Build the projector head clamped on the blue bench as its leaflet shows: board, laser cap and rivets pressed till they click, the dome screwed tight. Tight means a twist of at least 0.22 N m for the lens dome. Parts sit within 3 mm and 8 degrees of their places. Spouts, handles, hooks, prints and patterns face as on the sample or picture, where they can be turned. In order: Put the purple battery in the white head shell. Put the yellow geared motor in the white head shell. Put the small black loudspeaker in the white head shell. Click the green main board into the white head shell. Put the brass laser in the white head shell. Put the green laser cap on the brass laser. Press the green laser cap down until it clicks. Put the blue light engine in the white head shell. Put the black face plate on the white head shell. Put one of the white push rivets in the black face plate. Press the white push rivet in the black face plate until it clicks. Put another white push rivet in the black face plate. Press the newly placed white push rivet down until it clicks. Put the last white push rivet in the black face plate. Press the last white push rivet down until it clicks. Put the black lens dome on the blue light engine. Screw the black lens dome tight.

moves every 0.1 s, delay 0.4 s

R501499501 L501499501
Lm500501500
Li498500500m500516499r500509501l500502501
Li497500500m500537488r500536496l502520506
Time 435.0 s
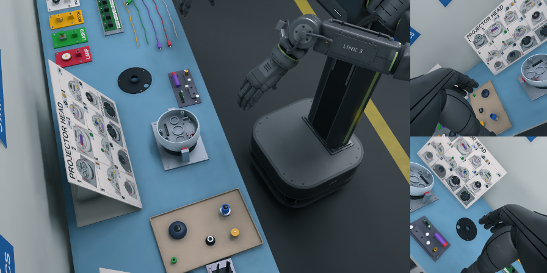C557 R499729520500600500411500455081t513490603i518589604m503590605r489590602l476588586e521672606 L536713421500600500589500545081t513510603i518411604m503410605r489410602l476412586e628672405

Li496500500m501548468r502554473l505545497
Li497500500m502537463r502545457l506552474
Li498500500m502517472r502522461l504534460
Ll502512467
Lm500501494l500501487
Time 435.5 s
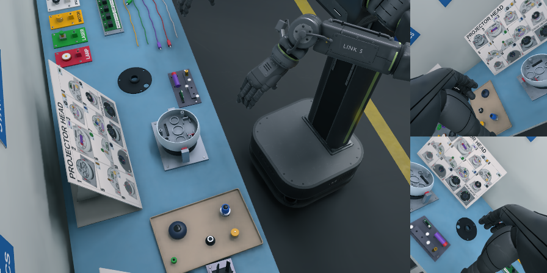C557 R499729520500600500411500455081t513490603i518589604m503590605r489590602l476588586e521672606 L536713421500600500589500545074t513510603i516411604m503437600r489433602l477423590e628672405

Lm500500496r500500498l501500498
Lr500500498l500500498
Ri501500500r500491501l500498501 Ll501500498
Rm501500500r500464495l502480506 Lr500500498
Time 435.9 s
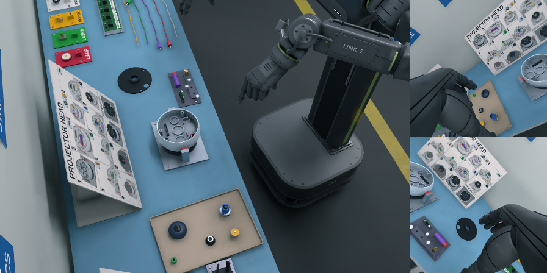C557 R499729520500600500411500455081t513490603i518589604m503590605r489590602l476588586e521672606 L536713421500600500589500545061t513511603i513411604m505463566r491467559l482468553e628672405

Ri502500500m502500500r502446473l505455497 Ll500499499
Rr502455456l506448474
Rl504466460 Lr500499499
Rr501496480l502488467
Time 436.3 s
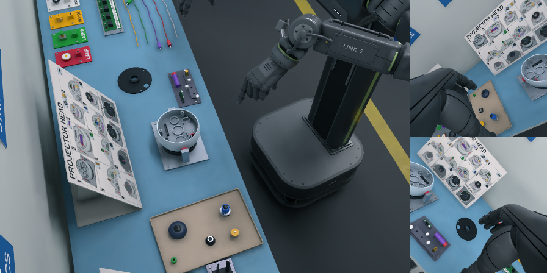C557 R499729520500600500411500455081t513490603i518589604m503590605r489585603l476586587e521672606 L536713421500600500589500545061t513511603i513411604m505463563r491467557l482468551e628672405

Rl500499487
Rr500501496l500500496
Rr500501496l500501498 B503502499
Rr500500498l501500499 B510508495
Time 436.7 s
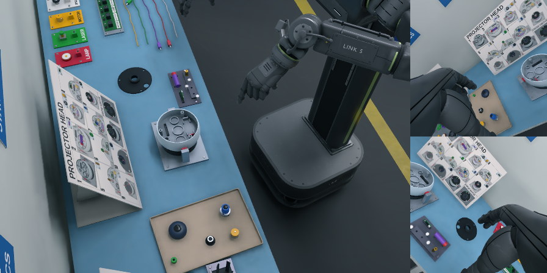C557 R499729520500600500411500455081t513490603i520589604m505590605r491533561l482532559e521672606 L536713421500600500589500545061t513511603i513411604m505463563r491466556l482467550e628672405

Rr500500499l500500499 B520516489
R499501496 L499502496 B530524484
B538531480
B544535477
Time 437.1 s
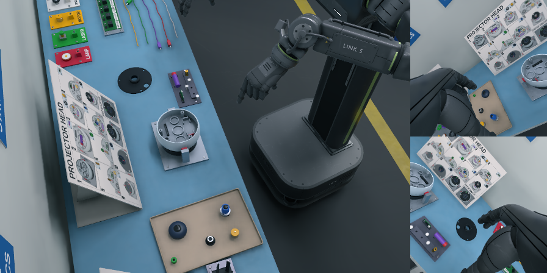C557 R499729520500600500411500455081t513489603i520589604m505590605r492534556l482533551e521672605 L536712421500600500589500545061t513511603i513411604m505463563r492466556l482467550e628672404

B548538475
B550539474
B549539474
B547536476
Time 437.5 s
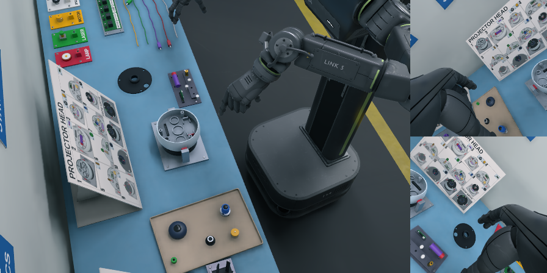C557 R491729509500600500408500460081t513489603i520589604m505590605r492534556l482532550e517672595 L522713409500600500592500540061t513511603i513411604m505463563r492466556l482467550e616672390

B542533478
B535528482
B526521486
B516513491
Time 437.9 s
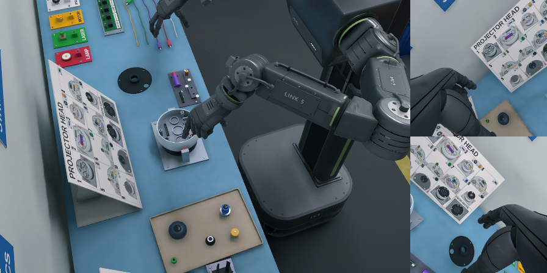C557 R477729495500600500406500467081t513489603i520589604m505590605r492534556l482532550e511672580 L501713393500600500594500533061t513511603i513411604m505463563r492466556l482467550e593672367

hold
hold
hold
hold
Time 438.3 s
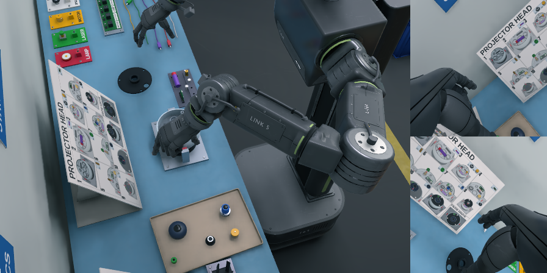C557 R467729486500600500404501472081t513489603i520589604m505590605r492534556l482532550e505672568 L486713383500600500596499528061t513511603i513411604m505463563r492466556l482467550e575672351

hold
hold
hold
hold
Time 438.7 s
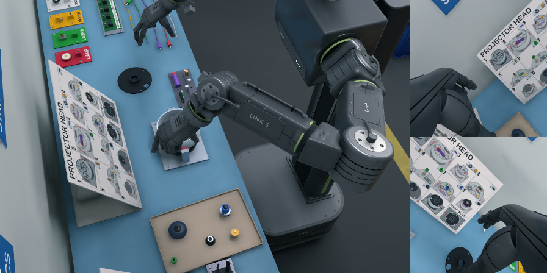C557 R468729487500600500404500472081t513489603i520589604m505590605r492534556l482532550e505672567 L486712384500600500596500528061t513511603i513411604m505463563r492466556l482467550e573672350

hold
hold
hold
hold
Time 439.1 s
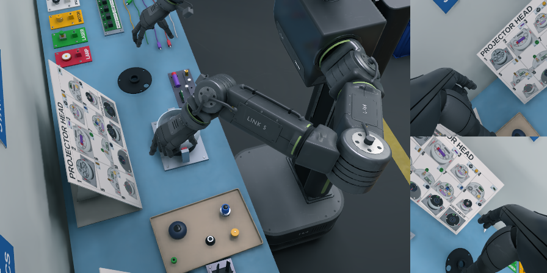C557 R467729486500600500404500472081t513489603i520589604m505590605r492534556l482532550e505672567 L485713383500600500596500528061t513511603i513411604m505463563r492466556l482467550e573672350

R503507504500494500500t500505501i500492501m500494500 L507502497t500495501i500505501
R505516508500485500500t500511501i500486501m500489500 L515506494t500489501i500511501
R506524510500470500500t500511501i500486501m500488500 L526519488501501501500t500489501i500511501
R506528511500457500500t500513500i500489500m500488500 L533534484503503501500t500487500i500512500
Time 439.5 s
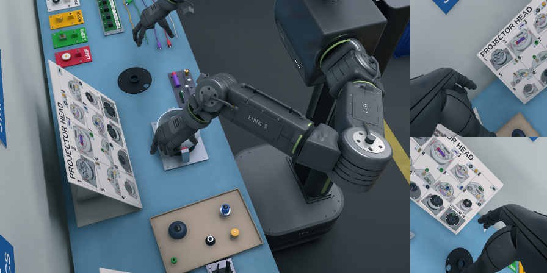C557 R467729486500600500404500472081t513489603i520589604m505590605r492534556l482532550e505672567 L486713383500600500596500528061t513511603i513411604m505463563r492466556l482467550e573672350

R506530511500449500500t500512500i500489500m500488500 L538547480504504501500t500488500i500513500
R506531510499446500500t500512500i500489500m500488500 L540553478504504501500t500488500i500513500
R505530510498446500500t500513500i500489500m500488500 L539556478504504501500t500496500i500505500
R504530510498446501500t500511500i500495500m500489500 L538558480505505501500t501487499i501511499m500500499r500500499l500500499
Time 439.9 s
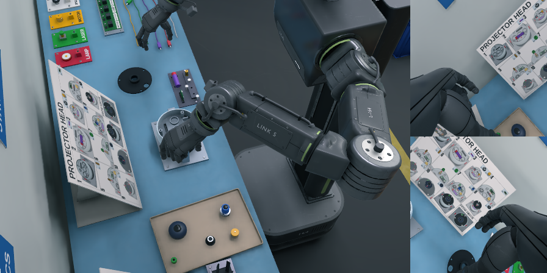C557 R469735489501600501413501450064t513500605i520575606m505579605r492534556l482532550e507676572 L491717380500600501596500527045t513500605i513422605m505463563r492466556l482467550e578675348

R504530510498445501500t500503500i500495500m500495500 L537559481505505500500t500501500i500502500m500500499r500500499l500501500
R504530509499445501500t500503500m500496500 L536560482505504500500t500497500i500503500m499500500r500501500
R505530509499444500500t500502499i500497499m500498499 L534561482504504500500t500494499i500507499m500501500r501500500
R505530509499444500500t501512497i499493498m500494498r500500498l501501498 L532561483504504501500t501476494i502523493m500500498r500500498l501499498
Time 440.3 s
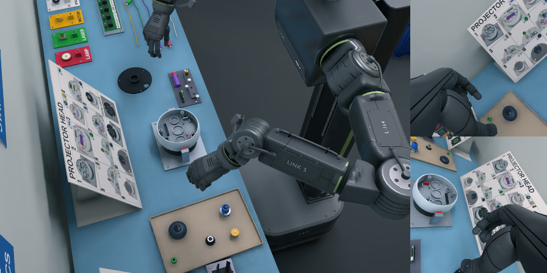C557 R471747492501600501461501408036t513514605i520562606m505564605r492534556l482532550e511685578 L504736372498600506598501522027t513489605i513434605m505463563r492466556l482467550e595690344

R505530509499445500500t500501500i500499500m500499500r500500499l501500500e474515469 L529561485504504501500t500499500i499500500m501500500r500499500l500499500e515503504
R505530509499445500500t500507499i500497500m500497500r500500499l500500499e473510465 L525559487504504501500t499505501i499492502m500500501e503498501
R505530509499445500500t499496501i501504501m500503501r500500501l500500501e474509461 L518551491503503500500l500500501e493496497
R505530509500445499500e475507458 L512540494502502500500r500500501e488498496
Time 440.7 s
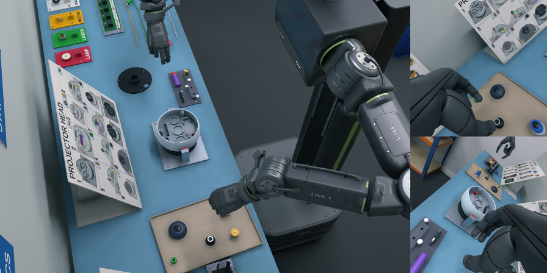C557 R472758496500600500528500404027t513519604i520558605m505559605r492534556l482532550e507692575 L517758366498599512599500516017t513482604i513442605m505464562r492467555l482468550e611700346

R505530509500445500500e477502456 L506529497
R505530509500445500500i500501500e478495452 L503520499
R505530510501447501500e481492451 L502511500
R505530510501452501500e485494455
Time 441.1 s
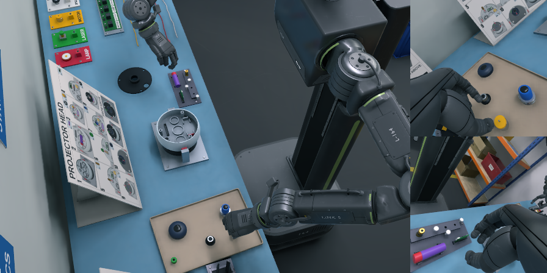C557 R474769499501600499582499443021t513523604i520557605m505557605r492534555l482533550e498696564 L524778362498599517599500512018t512482604i513440606m505464562r492466555l482467550e614700347

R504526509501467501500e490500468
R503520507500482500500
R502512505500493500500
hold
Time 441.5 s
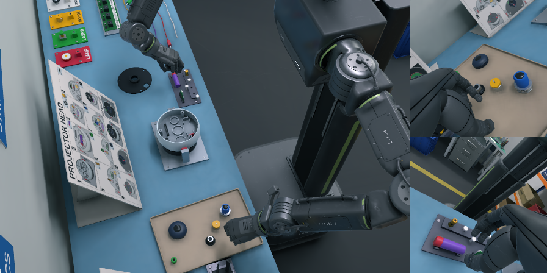C557 R475780502502600500600498505026t512520604i520559605m505559605r492534556l482533550e490696548 L526785361498598518599500511019t512483604i513439606m505464563r492466556l482467550e611700346

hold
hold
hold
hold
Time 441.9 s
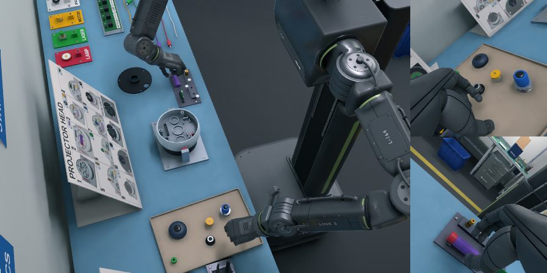C557 R476787504502600500596498528026t512520604i520559605m505559605r492534556l482533550e487697540 L526785361498598517599500511019t512483604i513439606m505464563r492466556l482467550e611700346

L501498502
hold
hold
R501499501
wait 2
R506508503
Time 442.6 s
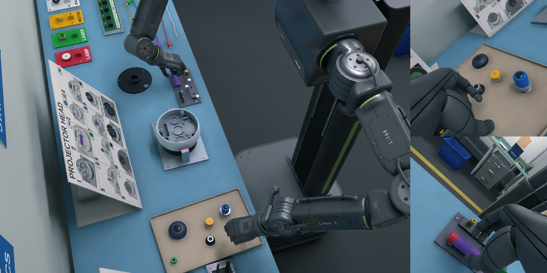C557 R476787504502600501596498528026t512520604i520559605m505559605r492534556l482533550e487697540 L526785361498598517599500511019t512483604i513439606m505464563r492466556l482467550e611700346

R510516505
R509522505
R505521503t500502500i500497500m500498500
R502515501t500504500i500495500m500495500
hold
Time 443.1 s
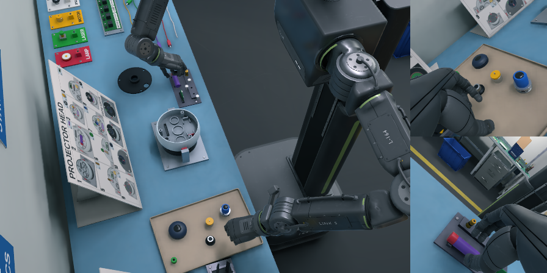C557 R477788504502600501596498528026t512520604i520559605m505559605r492534556l482533550e487697540 L526785361498598517599500511019t512483604i513439606m505464563r492466556l482467550e611700346

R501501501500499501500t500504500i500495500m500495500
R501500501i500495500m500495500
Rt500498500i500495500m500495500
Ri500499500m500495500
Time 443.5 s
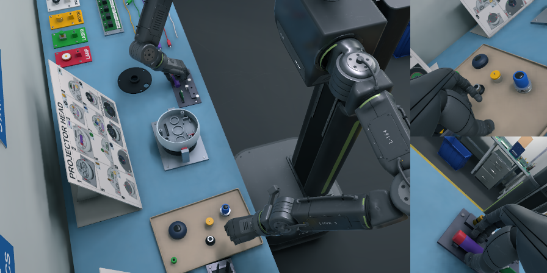C557 R479795505502600501596498528021t512523604i520555605m505556605r492534556l482533550e487702540 L526785361498598517599500511019t512483604i513439606m505464563r492466556l482467550e611700346

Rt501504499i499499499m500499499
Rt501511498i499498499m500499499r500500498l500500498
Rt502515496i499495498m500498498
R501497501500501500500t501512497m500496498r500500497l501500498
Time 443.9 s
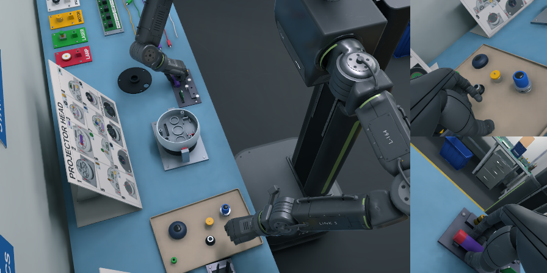C557 R479795505501600501596499529016t512523604i520551606m505551605r492534556l482533550e487702540 L526785361498598517599500511019t512483604i513439606m505464563r492466556l482467550e611700346

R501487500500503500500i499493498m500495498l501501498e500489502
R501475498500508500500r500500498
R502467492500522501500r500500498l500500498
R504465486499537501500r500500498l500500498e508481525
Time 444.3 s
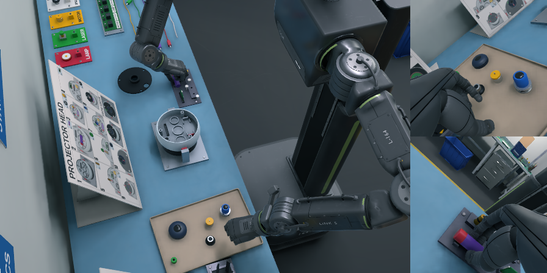C557 R479795505501600501596499529013t513526604i520551605m505552605r492534554l482533549e487702540 L526785361498598517599500511019t512483604i513439606m505464563r492466556l482467550e611700346

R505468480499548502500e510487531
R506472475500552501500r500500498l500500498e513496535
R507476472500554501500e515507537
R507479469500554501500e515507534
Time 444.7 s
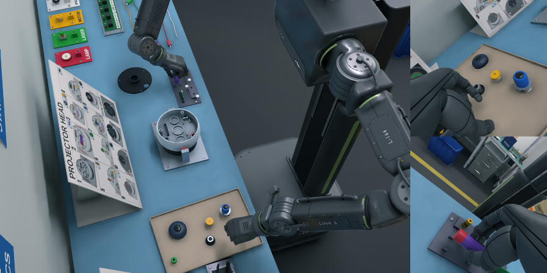C557 R479787503501600501599499512013t513525604i520551605m506551605r492534552l482533546e488697542 L526785361498598518599500511019t512483604i513439606m505464563r492466556l482467550e611700346

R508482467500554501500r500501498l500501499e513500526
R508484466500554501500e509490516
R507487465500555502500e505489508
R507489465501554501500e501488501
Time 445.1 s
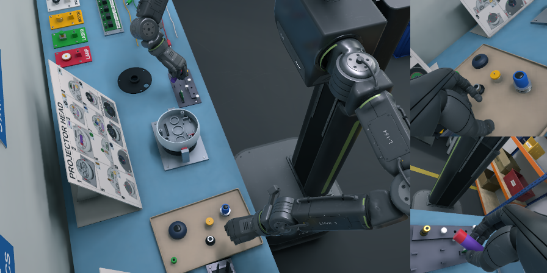C557 R481777494499600502587502451013t513525604i520551605m506551605r492533549l482533544e492695554 L526785361498598517599500511019t512483604i513439606m505464563r492466556l482467550e611700346

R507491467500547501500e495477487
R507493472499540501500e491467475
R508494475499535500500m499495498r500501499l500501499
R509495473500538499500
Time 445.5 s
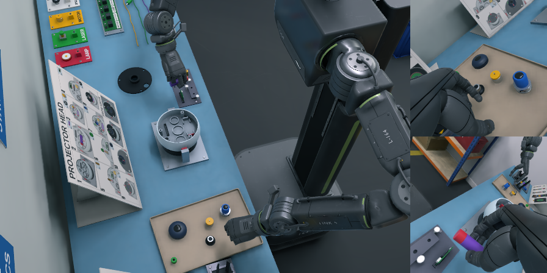C557 R483772482498600505538505408013t512525604i520551605m506551605r492534548l482534544e496693561 L526785361498598517599500511019t512483604i513439606m505464563r492466556l482467550e611700346

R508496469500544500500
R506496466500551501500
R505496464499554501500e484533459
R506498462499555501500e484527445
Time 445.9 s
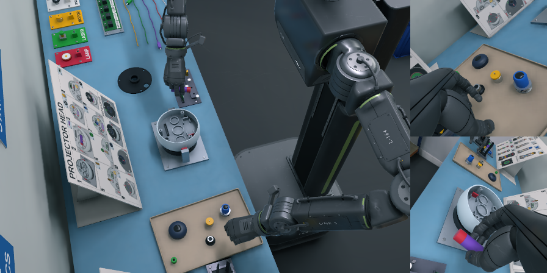C557 R485770472501600507490507401013t512525604i520551605m505551605r492535547l482535543e493684555 L526785361498598517599500511019t512483604i513439606m505464563r492466556l482467550e611700346

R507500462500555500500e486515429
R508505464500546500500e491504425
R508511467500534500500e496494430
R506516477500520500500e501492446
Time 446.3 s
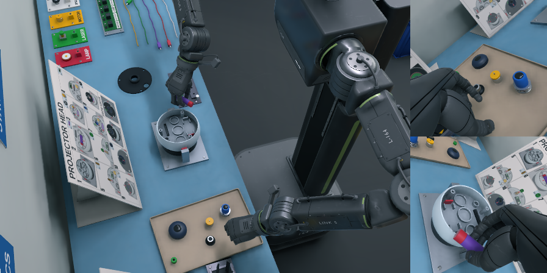C557 R488769460505600506435508424013t512525604i520551605m505551605r492535547l482535543e489694546 L526785361498598517599500511019t512483604i513439606m505464563r492466556l482467550e611700346

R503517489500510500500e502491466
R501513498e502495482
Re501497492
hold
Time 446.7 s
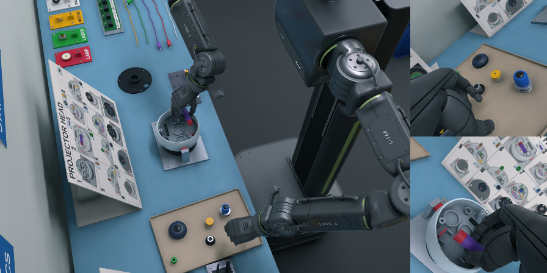C557 R490772446508600503406509467013t512525604i520551605m505551605r492535547l482535543e485697522 L526785361498598517599500511019t512483604i513439606m505464563r492466556l482467550e611700346

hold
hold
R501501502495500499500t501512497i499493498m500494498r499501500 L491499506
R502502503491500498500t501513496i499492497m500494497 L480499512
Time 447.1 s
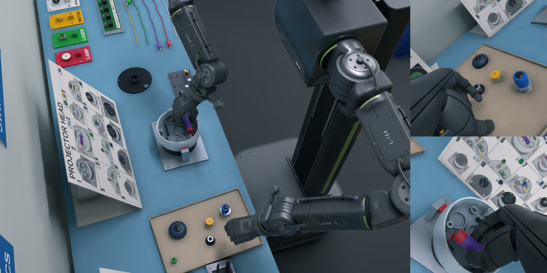C557 R490776445508600503404509472013t512525604i520551605m505551605r492535547l482535543e486695513 L526785361498598517599500511019t512483604i513439606m505464563r492466556l482467550e611700346

R501504503492500498500 L467498518
R500504502t501514496 L461498521
R500503502498500499500 L463499520
R501502503500500500500 L472499516500501501500
R501501503503500501500 L484499510
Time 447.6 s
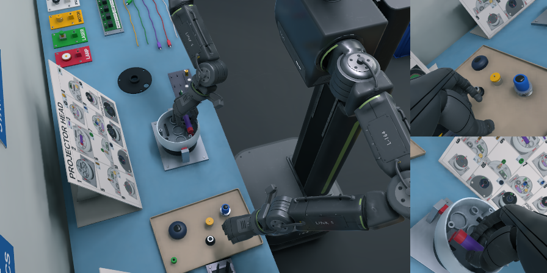C557 R490777444509600498404508472013t512525604i520551605m505551605r491536547l482535543e485696516 L523785362498598518599500511019t512483604i513439606m505464563r492466556l482467550e608700345

R502501501506500502500
R501502500
R501504500503500501500t501510497i499495498m500495498
Rt500504499i500498499m500498499
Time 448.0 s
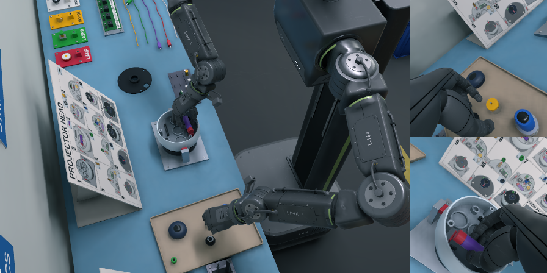C557 R490778445511599494405509471013t512525604i520550605m505551605r491536547l482535543e485697518 L510785369499598518599500511019t512483604i513439606m505464563r492466556l482467550e594701344

Rt500499500i500501500m500501500
Rt500499500i500501500m500502500
Rt500498500i500502500m500502500
Ri500502500m500502500
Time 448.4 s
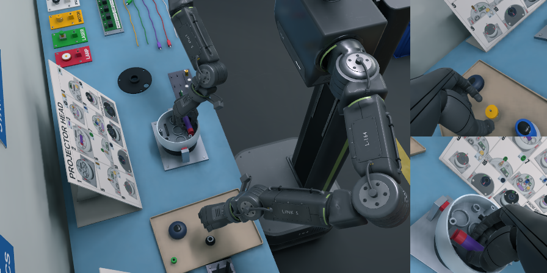C557 R490779445509600500404509472013t512525604i520550605m505551605r491536547l482535543e485697515 L508785370498598518599500510019t512483604i513439606m505464563r492466556l482467550e592701344

hold
R501494501500500503500e501492493
R502490501501500506500t501503500i500499500m500498500r500498508l501497508e501486488 Le501502500
R502489501501500506500t501505500i500497500m500496500e502486488
R502492500e501492494 L501499501
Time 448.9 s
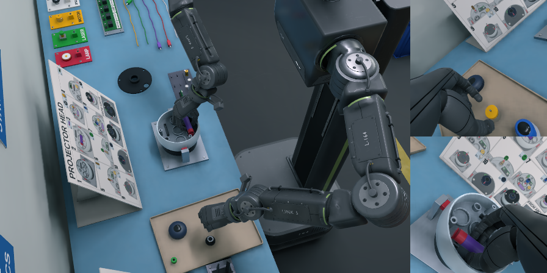C557 R490780445509600500404509472018t512523604i520553605m506554605r491536547l482535543e485698514 L508785370498598518599500510019t512483604i513439606m505464563r492466556l482467550e592701344

R500497501t500504500l500500502
R500501501t501504499m500498500
R500504502t500501500m500499500
R501506501t500502500
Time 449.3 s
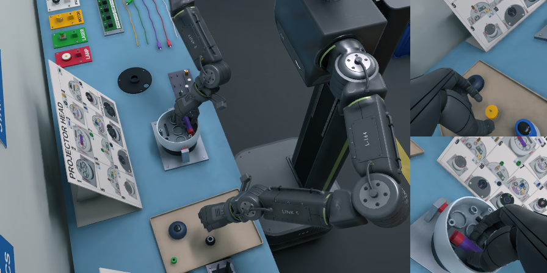C557 R491777445503600501404503472013t512526604i520551605m506552605r491534554l482532549e486694512 L508785370498598517599500510019t512483604i513439606m505464563r492466556l482467550e592701344

R501507501t500506498i499498499m500498499r500500499l500501498
R501508501r500500498l501500498
R500508501i499497499m500497499
R500508501r500500498l500500498
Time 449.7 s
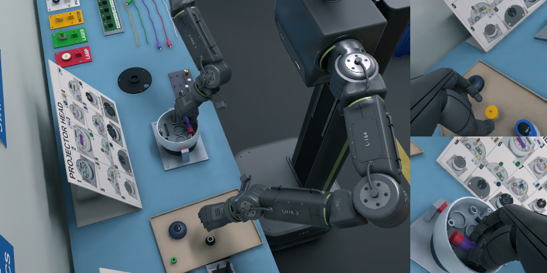C557 R490777445503600501404503472009t513528604i520550605m506550605r491534555l482532550e486694511 L508785370498598517599500510019t512483604i513439606m505464563r492466556l482467550e592702344

R501510501i500498500r500500498
R501512502t501506499
Rl500501499
hold
